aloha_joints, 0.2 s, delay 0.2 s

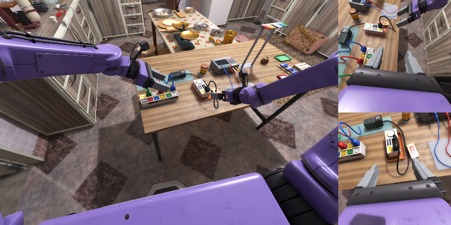R joints 163 21 -21 130 139 -23 19, 512 -370 149, 74 7 -67, 10 -100 0, 91. L joints 145 11 34 97 47 -46 99, 508 -67 275, 5 -80 -60, -100 -6 0, 60. Torso joints 726. Camera 121 -14 612, 57 -11 -82, -19 -98 0
[2.527, 0.187, 0.587, 1.692, 0.826, -0.795, 1.735, 0.64, 2.843, 0.361, -0.370, 2.264, 2.425, -0.406, 0.339, 0.97, 0.726]

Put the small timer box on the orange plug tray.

done
